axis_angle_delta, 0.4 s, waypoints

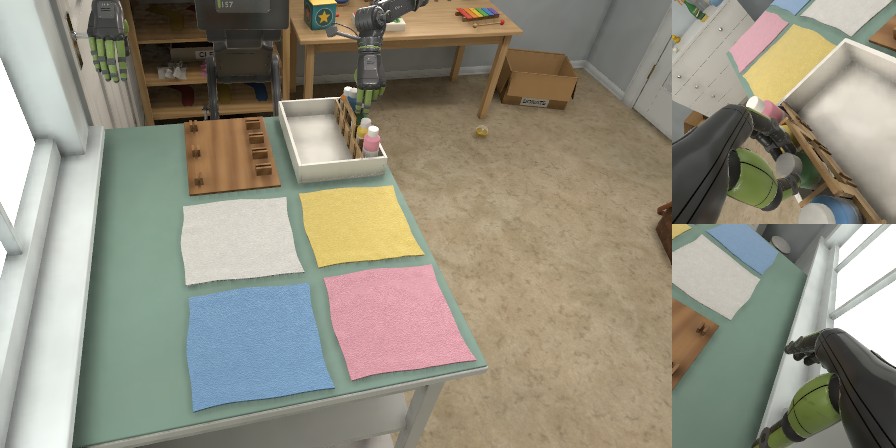R 500 -297 1062, 0 0 -100, 100 0 0, 96, tips 15 -12 123, 21 106 124, 4 106 125, -13 107 122, -28 104 102. L 498 291 922, 0 0 -100, -99 10 0, 19, tips 15 -30 124, 24 -64 125, 6 -64 124, -10 -43 56, -22 -42 51. Base. Camera 1691 -54 1682, -69 18 -70, 18 98 7

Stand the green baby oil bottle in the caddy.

right position: 0.0 -0.1 0.0; rotation: 0.41 -0.91 0.00 0.1; thumb: 0.0 0.0 0.0
left position: 0.0 0.0 0.0; gripper: 2.1; thumb: 0.0 0.2 0.0; index: 0.0 -0.2 0.0; middle: 0.0 -0.2 0.0; ring: 0.0 0.0 0.0; little: 0.1 0.1 0.1
base: 0.1 0.0 0.0
